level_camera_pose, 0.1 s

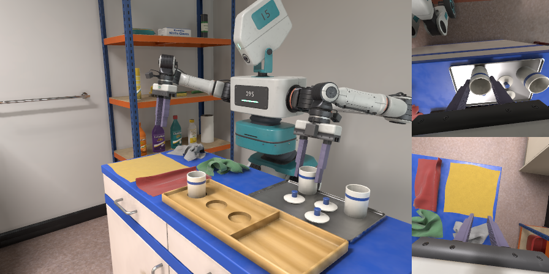R -196 248 1263, -13 99 -11, -60 0 80, 40. L 310 341 866, -19 97 -17, 67 0 -75, 57. Base. Camera 404, 0 24 97, 100 1 0
R451562566487599489440500580040 L577585467481597483567500425057 B500500500

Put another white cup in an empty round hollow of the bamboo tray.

L577580467481597483567500425052
